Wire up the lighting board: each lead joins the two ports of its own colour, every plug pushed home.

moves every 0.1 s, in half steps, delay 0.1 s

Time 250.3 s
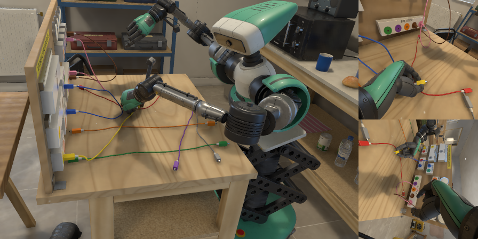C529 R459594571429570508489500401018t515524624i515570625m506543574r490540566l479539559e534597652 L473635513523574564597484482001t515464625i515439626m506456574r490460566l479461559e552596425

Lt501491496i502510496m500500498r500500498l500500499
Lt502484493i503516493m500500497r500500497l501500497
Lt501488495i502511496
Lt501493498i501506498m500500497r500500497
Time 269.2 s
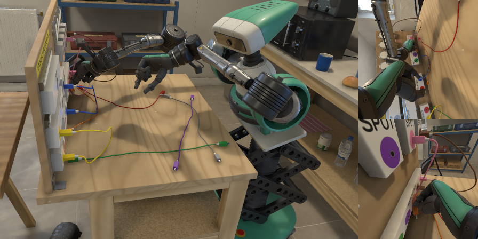C529 R410625529436576487480500598000t508549621i519540622m506543574r490540566l478539560e500587575 L479606489450567446574500432018t514477624i515430625m507457574r490460566l479461559e562577426

R547500514t507499502e503472542
R556498516t509507497i501494497m500500499r500500499l501500499
R540498511t511523490i504481489m500499497r500500497l501500497
Rt508496502i499508503
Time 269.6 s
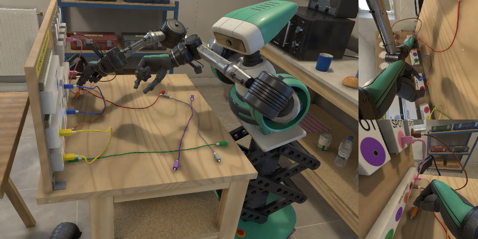C529 R417625531436575487480500598000t507548623i518542623m506545574r490540566l479539559e501583582 L479605489450567446573500432018t514477624i515430625m507457574r490460566l479461559e562576426

Rt507494503i498511504m500499497l500501498
R500500500m500499499r499500500l500501501
Rt508494501i499509503m500499500r500500502l500500502
Rt507495501m500499501r500500502
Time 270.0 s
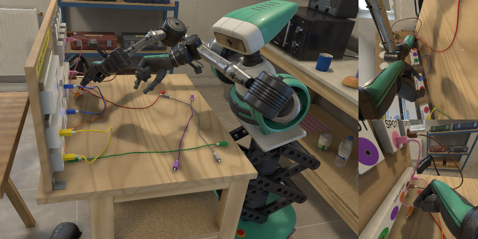C529 R419625532436576487480500598000t507548623i518542623m506544572r490540563l479539557e501583583 L479606489450567446574500432018t514477624i515430625m507457574r490460566l479461559e562576426

Rm500500501r500500502
Rt506493502i499510503m500500501l500500501
Rt506485503i499519505m500500501
Rt506476503i498529505
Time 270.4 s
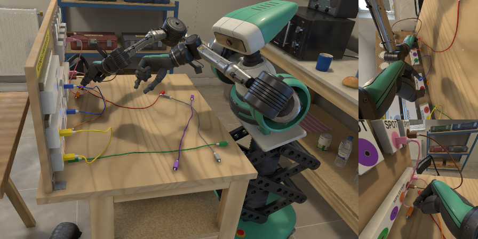C529 R419625532436576487480500598000t507547622i519542622m506544573r490540565l479539559e501583583 L479606489450567446574500432018t514477624i515430625m507457574r490460566l479461559e562576426

Rt505473502i498531503m500500501
Rt503482500
hold
Rt501497500
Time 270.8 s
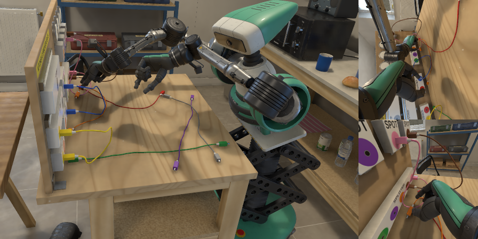C529 R419625532436576487480500598020t513522624i517570627m506543574r490540566l479539559e501583583 L479606489450567446574500432018t514477624i515430625m507457574r490460566l479461559e562576426

Ri499501499
hold
Rt502501500
Rt501501500i499500500
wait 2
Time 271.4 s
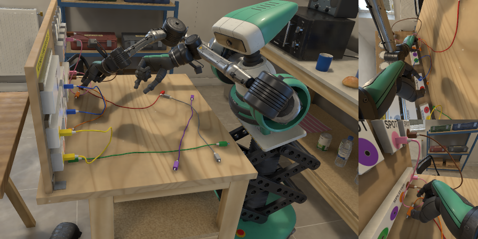C529 R419625532436576487480500598024t515519624i515574625m506543574r490540566l479539559e501583583 L479606489450567446574500432018t514477624i515430625m507457574r490460566l479461559e562576426

hold
R500496500
R500488500
R500474500
R501460498
R501450498
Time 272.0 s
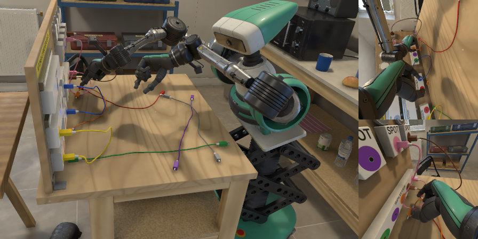C529 R419622532436576487480500598024t515519624i515574625m506543574r490540566l479539559e501582583 L479606489450567446574500432018t514477624i515430625m507457574r490460566l479461559e562576426

R500446500
R502450501
R500462500
R500478500
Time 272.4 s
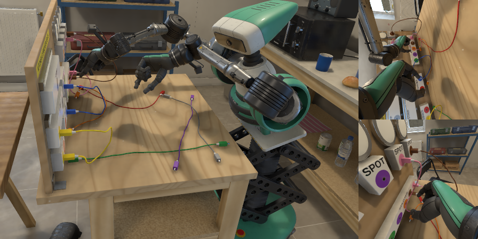C529 R419611532436576487480500598024t515519624i515574625m506543574r490540566l479539559e503579582 L479606489450567446574500432018t514477624i515430625m507457574r490460566l479461559e562576426

R500490500
hold
hold
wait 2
R509492505t500504500i500495500e504490505 L505496486500502500500
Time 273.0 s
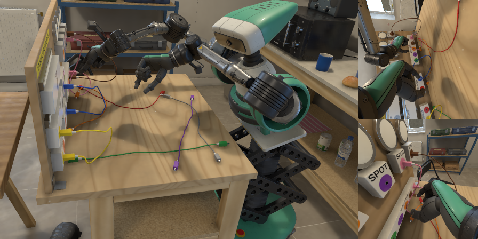C529 R419610532436576487480500598024t515519624i515574625m506543574r490540566l479539559e503578582 L479606489450567446574500432018t514477624i515430625m507457574r490460566l479461559e562576426

R521484506t500510500i500489500e507482513 L510490467501504498500
R538474509500498500500t500504500i500495499e510474526 L519482439501506498500
R551468509500494500500t501515497i502485496m500500498r500500498l500500498 L526476417503510500500
R560472514501484498500t500501500i500497500m499500500r500500501l501500500 L531476400504512498500
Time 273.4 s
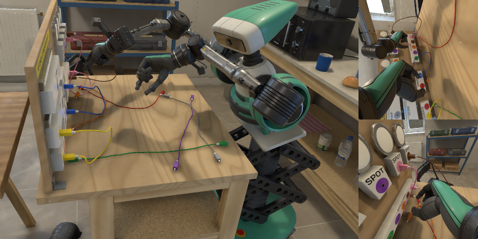C529 R424606533436576486479500598014t515526624i515566625m506543574r490540566l479539559e504575585 L481603481449568447571500430018t514477624i515430625m507457574r490460566l479461559e568578422

R562480515501474496500t500502501m500500501r500500501l500500501 L531472395504512498500
R562492515501460496500t500496501i499505501m500500501r500500501l500500501 L531472395502512497500
R561502512501452496500t501514496i502487495m500500498r500500498l500500499e524494597 L531470395501512498500
R562512502502446494500t500501500i500499500m500501500r500501500l501500500 L530472396501512498500
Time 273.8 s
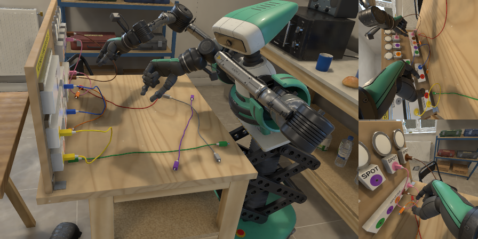C529 R437603535441577474459500591010t515529624i516564625m506543574r490540566l478539560e507571600 L488599460445570454565501424018t514477624i515430625m507457574r490460566l479461559e585589412

R559518492504446495500t501510498i501491498m500500499r500500499l501500499 L526472404501512498500
R549524482504446495500t502517494i503485494m500500497r500501498l500501498 L520480425501508496500
R540530475504446495500t500496501i499505501m500500501r500500501l500500501 L514486450500506497500
R524536468504446495500i498510503l500500501e506522538 L507494475
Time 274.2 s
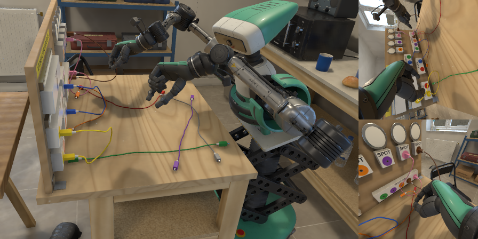C529 R449608532459579455425499566000t516541621i518553622m506544572r490541564l479540558e511575618 L493594442443571459559500419018t514477624i515430625m507457574r490460566l479461559e598597409

R509538462502446497500i498511504r500500502
R491538460502446497500i498504501
R475540460502446497500
R463540469504448498500
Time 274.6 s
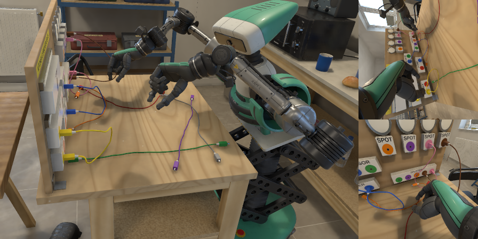C529 R450615525477581446408500539007t515531624i516563625m506544575r490541566l479539559e511579622 L494594441443571459558500419018t514477624i515430625m507457574r490460566l479461559e599598409

R461542475503452500500i500501500
R467544484503460500500e488526499
R476548492501468498500e493520502
R487542497500480500500e495520504
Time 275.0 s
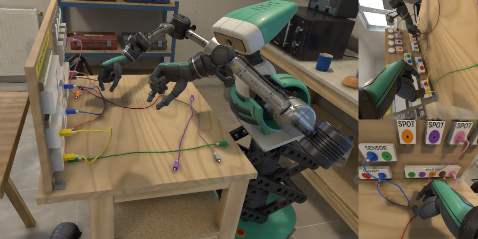C529 R444624520495583444400500508008t515531624i515563625m506544575r490541566l479539559e508586622 L494594441443571459559500419018t514477624i515430625m507457574r490460566l479461559e598598409

R494532501500488500500e496516505 Le504498501
hold
R500502500
hold
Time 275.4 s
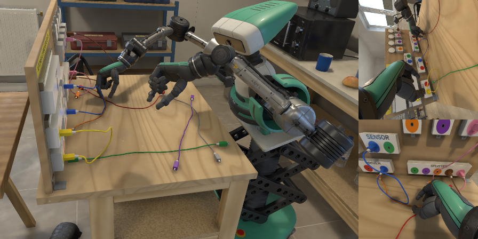C529 R443629520500583444400500500008t515531624i515563625m506544575r490541566l479539559e507588623 L493594441443571459558500419018t514477624i515430625m507457574r490460566l479461559e599597409

hold
hold
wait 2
R499512494
R497524490
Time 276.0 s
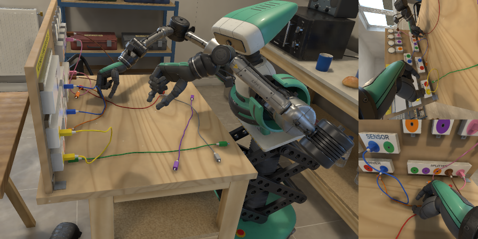C529 R443630520500583444400500500008t515531624i515563625m506544575r490541566l479539559e507589622 L494594441443571459558500419018t514477624i515430625m507457574r490460566l479461559e599597409

R496532492
R498526496
R498518499
R501510498
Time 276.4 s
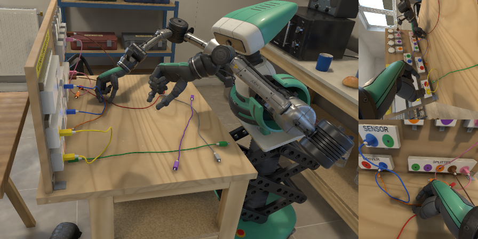C529 R442635518500583444400500500008t515531624i515563625m506544575r490541566l479539559e506590621 L493594441443571459558500419018t514477624i515430625m507457574r490460566l479461559e599597409

hold
R500506500t500505499i501495499m500500499
Rt501513496i502487496m500500497r500500497l500500498
Rt501521493i503480493
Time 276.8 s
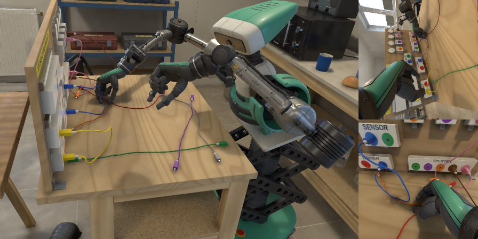C529 R442635518500583444400500500005t516532624i516561625m506544574r490541566l479539559e506591621 L494594441443571459558500419018t514477624i515430625m507457574r490460566l479461559e599597409

Rt500516494i502485494m500500497r500500497l501500497
Rt498495503i499505503m500500502r500500502l500500502
R500498500t498493502l500500502
Rt499499501i500500501m500499500r499500500l500501500
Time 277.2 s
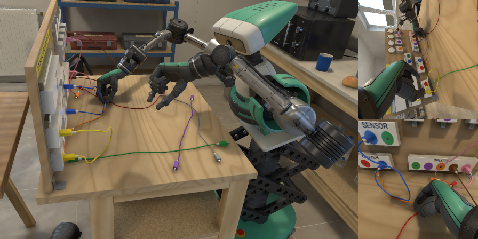C529 R442636518500583444400500500000t517541622i517553623m506544572r490540564l479539558e506591621 L494594441443571459558500419018t514477624i515430625m507457574r490460566l479461559e599597409

R500500500t499507498i501492497m500500497r500500497l501500497
Rl501500497
Rt500507498m500500497r500500497l501500498
Rm500500497r500500497l500500498
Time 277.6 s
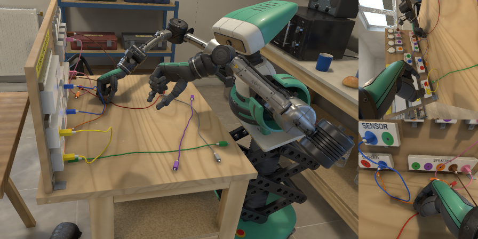C529 R442636518500583444400500500000t517541622i517552623m506544570r490540562l479539556e506591621 L494594441443571459558500419018t514477624i515430625m507457574r490460566l479461559e599597409

Rt500506498i501494498m500500497l500500498
Rt498499502i499502502m500500505r500500505l500499504
hold
Ri500500502
Rt498502501i500497501
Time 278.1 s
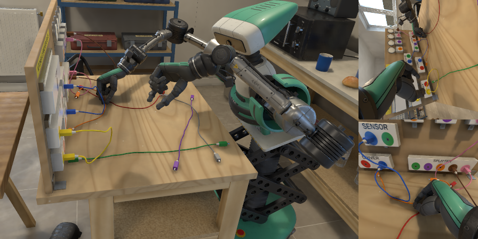C529 R442635518500583444400500500000t516541624i516554625m506544573r490540565l479539559e506591621 L494594441443571459558500419018t514477624i515430625m507457574r490460566l479461559e599597409

Rt499503501i501496500
Rt499504500i501494498
R505504496t499506499i501494498
R512504491t499504498
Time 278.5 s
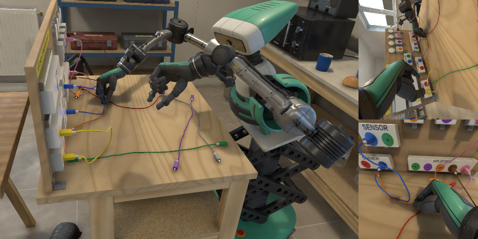C529 R442635518500583444400500500000t516542625i517553626m506544574r490540566l479539559e506591621 L494594441443571459558500419018t514477624i515430625m507457574r490460566l479461559e599597409

R516504489t500509496i502489496m500500498r500500498l500501498
R512504491t500512495i503483494m500500497r500500497l501500497
Rt500513495
Rm500500497r500500497l501501497
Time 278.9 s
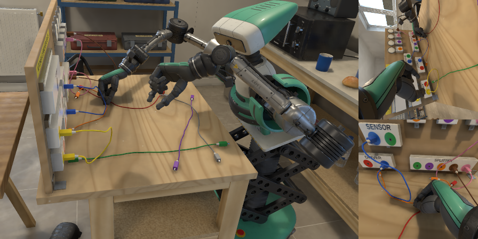C529 R444635517500583444400500500000t516544624i517553626m506544572r490540564l479539557e506591621 L494594441443571459558500419018t514477624i515430625m507457574r490460566l479461559e599597409

R500500500m500500497r500500497l501500497
Rm500500497
Rm500500497r500500497l500500498
Rm500500497l500500498
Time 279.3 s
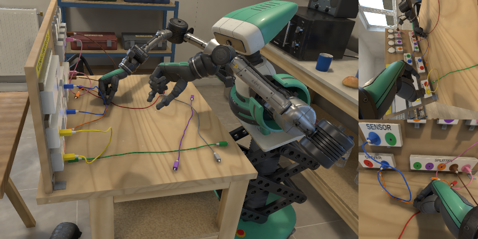C529 R444635517500583444400500500000t516543624i518552626m506544569r490540561l480539554e506591621 L494594441443571459558500419018t514477624i515430625m507457574r490460566l479461559e599597409

Rm500500497r500501497
Rm500500497l500501498
Rm500500497
Rr499501498
Rm500501498l500501499
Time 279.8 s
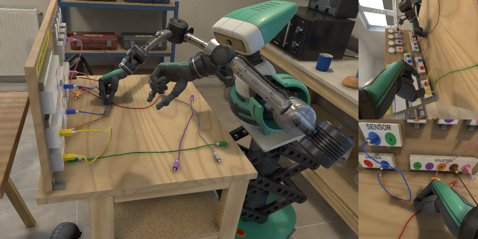C529 R444635517500583444400500500000t516543625i518552626m506544564r491541557l479540552e506591621 L494594441443571459558500419018t514477624i515430625m507457574r490460566l479461559e599597409

Rr499501499
Rr500502499
Rl500501500
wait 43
R500500497t500511496i501487495m500500501r500500501l500499501
R499502494t500502498i500496498m500499505r500498504l501498504
Rt499493500i498506500m500497508r500498508l501498506
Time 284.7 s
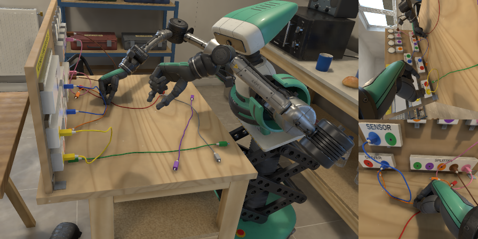C529 R444635516500583444400500500000t516542624i517552626m506545564r490543557l478541552e506591620 L494594441443571459558500419018t514477624i515430625m507457574r490460566l479461559e599597409

R500504497t499491500i498509500m500498508r500498508l501498507
R501506498m500500507
Rt499491501i499506500m500500502r500499503
R507506498t498492501i499505500m500500502l500500501
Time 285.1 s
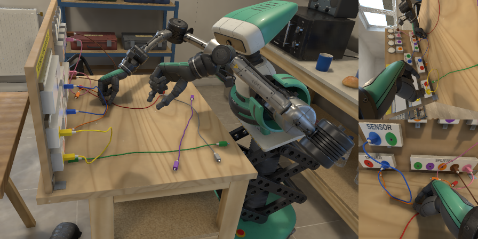C529 R444635516500583444400500500000t516537624i516558625m506543573r490541565l479539559e505591620 L494594441443571459558500419018t514477624i515430625m507457574r490460566l479461559e599597409

R511506493t498493501i499505500m500500501
R523506487t498493501
R532506482t497494501i499503501
R538508477t499502500i500498500
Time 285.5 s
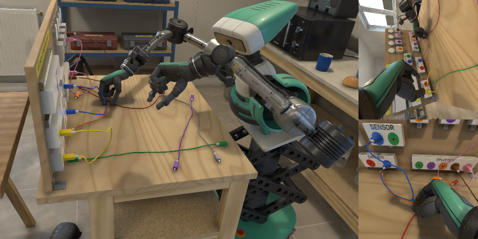C529 R448635514499583444400500501006t516532624i515563625m507543574r490540566l479539559e506590620 L494594441443571459558500419018t514477624i515430625m507457574r490460566l479461559e599597409

R542508475500498500500t500509498i501491498m500500498r500501498l500500498
R550508471501494498500t501514496i502486496m500500497r500500497l501500497
R557508466501490498500m500500497e495494486
R562504462501484498500m500500497r500500497l501501497e497490488
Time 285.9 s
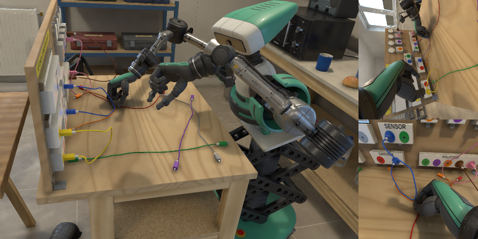C529 R455636510501583444400500498000t517543622i517554623m507543572r490540564l479539557e505590619 L494594441443571459558500419018t514477624i515430625m507457574r490460566l479461559e599597409

R566504460500482500500t499496502i500503501m500500497r500500497e497490485
R570504458500480500500t498494502i499505501m500500497l500500498
R570504458500480500500m500501498r500501498l500501499
R571504461500478497500i499503501m500501500r500501500l500500501
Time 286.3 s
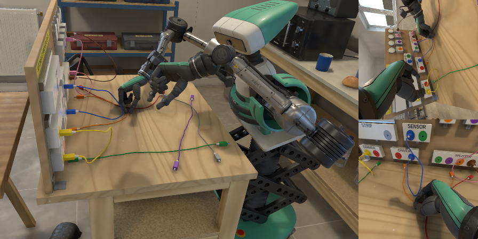C529 R470636501508583445401499485000t516541622i516558624m507544568r490540560l479540554e504588616 L494594441443571459558500419018t514477624i515430625m507457574r490460566l479461559e599597409

R571506464500476497500t499495502m500500502r500501502l500500502
R574506469501472498500t499498501i500499500e496496492
R576506473500470500500e498496493
R578506474500470500500t499498500i500499500e501492493
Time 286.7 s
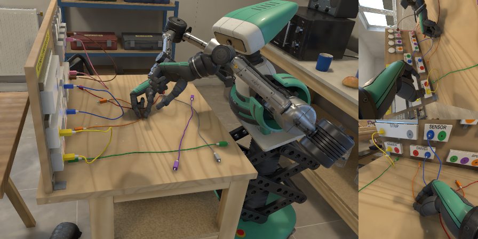C529 R484636495517583447405499468000t516540623i516559624m507543570r490541562l479540556e504587614 L494594441443571459558500419018t514477624i515430625m507457574r490460566l479461559e599597409

R577506476501470498500t499497501
R577506476501468498500t499496501m500500501l500500501
R577506476500468497500i500501500r500499501
R574506476500470497500
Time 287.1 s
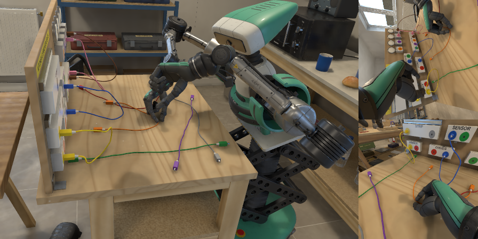C529 R497636492526583451413499452000t516539623i516559625m507543570r490541562l479540557e503587612 L494594441443571459558500419018t514477624i515430625m507457574r490460566l479461559e599597409

R571506477501472498500m500500501
R556506483500478500500e497494480
R540506488500486500500r500500501
R522506494500492500500t499498501i500499500
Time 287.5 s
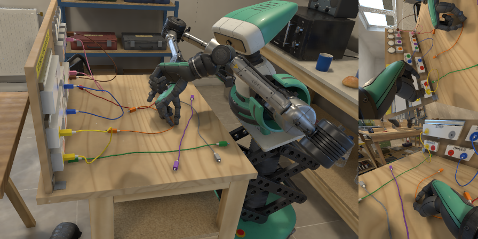C529 R510636488534583456422499437000t516540623i516560624m507543571r491540563l478540557e502586609 L494594441443571459558500419018t514477624i515430625m507457574r490460566l479461559e599597409

R510502497t499499501i500498500m500500499r499500500
R501482498t499500500i500497500m500500498r499501498l501500499
R497458498t499498500i500498500
R494438498t499493501i499503501m499500502r500500502l500499502
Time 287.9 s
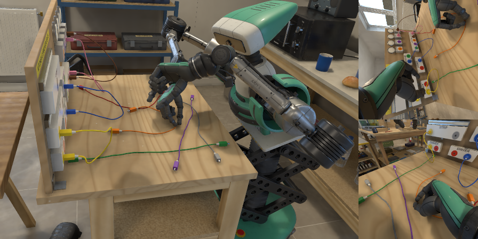C529 R511634487535583457423500436000t516540623i516558625m507543570r490541563l479540557e502586608 L493594441443571459558500419018t514477624i515430625m507457574r490460566l479461559e599597409

R494438498r500500502
R498460499
R498484499i500501500m500500502r500500502
Rm500500502l501500501
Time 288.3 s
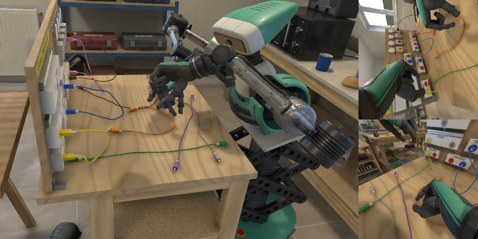C529 R510624487535583457423499436004t515533624i515561626m506543572r490541565l478539559e504582609 L494594441443571459558500419018t514477624i515430625m507457574r490460566l479461559e599597409

hold
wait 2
R492494514505496504500t500497500i499503500 L496506515
R482488529511492509500t500491500i499508500e510492520 L491514531
R467476553519486517500i499509500e516490532 L483526558500498500500
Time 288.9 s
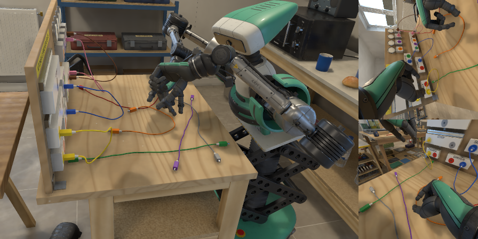C529 R510624488535584458424500435005t515532624i516561625m506543574r490540566l479539560e504582609 L493594442443571459559500419018t514477624i515430625m507457574r490460566l479461559e599597409

R457470573526480525500e521488539 L477534578499496502500
R448464586528476532500i500503500 L472540595
R445462591530474533500 L471542599499498502500
R443462593530474536500 L472546602500498500500
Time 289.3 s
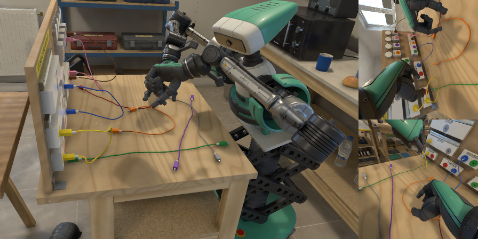C529 R501619502525594476432499426017t515524624i515570625m506543574r490540566l479539560e508580617 L489600456443570457560500420018t514477624i515430625m507457574r490460566l479461559e592593410

R445462594529474538500e527496541 L470546601499496502500e425464525
R445464594528474539500e529498545 L470544601499496502500e417462535
R447464595525474540500e529504545 L471542599499496502500e415464541
R447464595524474541500e530510549 L470542601e412468548
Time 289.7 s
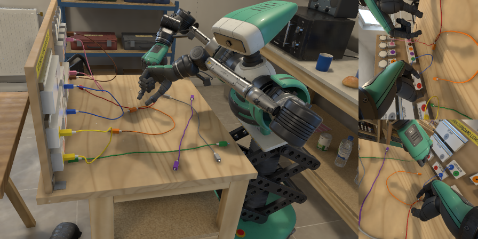C529 R487611524499600499449499414018t515524624i515570625m506543574r490540566l479539560e514581628 L481610478444570455562500422018t514477624i515430625m507457574r490460566l479461559e572584417

R448466596523474543500e534516551 L471546599499498502500e410474557
R448466596520474543500e537524554 L471546599499496502500e410480564
R447466598517474543500e538530555 L472546595499496502500e416488569
R447466598516474545500e543536556 L476544583498496503500e426496567
